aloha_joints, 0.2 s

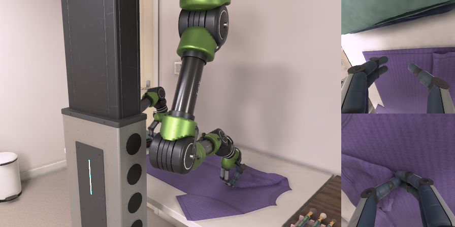R joints -8 -35 119 -35 -42 -130, 340 -235 28, 20 -3 -98, -89 40 -20, 0, tips 0 -2 141, 12 3 144, -12 6 145. L joints 7 2 105 14 -89 153, 457 248 86, -31 5 -95, 87 -39 -31, 43, tips 0 31 146, 12 -29 147, -12 -29 147. Torso joints 671. Base. Camera -679 -652 590, 79 57 -25, 59 -81 1
[0.114, 0.028, 1.830, 0.252, -1.555, 2.677, 0.34, 0.000, 0.031, 0.146, 0.012, -0.029, 0.147, -0.012, -0.029, 0.147, -0.141, -0.611, 2.083, -0.609, -0.737, -2.262, 0.00, 0.000, -0.002, 0.141, 0.012, 0.003, 0.144, -0.012, 0.006, 0.145, 0.671, 0.000, 0.000, 0.000]

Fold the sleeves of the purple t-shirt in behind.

[0.123, 0.002, 1.858, 0.270, -1.513, 2.661, 0.33, 0.000, 0.030, 0.146, 0.012, -0.028, 0.147, -0.012, -0.029, 0.147, -0.142, -0.614, 2.084, -0.613, -0.736, -2.258, 0.12, 0.000, -0.020, 0.146, 0.012, 0.017, 0.147, -0.012, 0.019, 0.147, 0.671, 0.000, 0.000, 0.000]
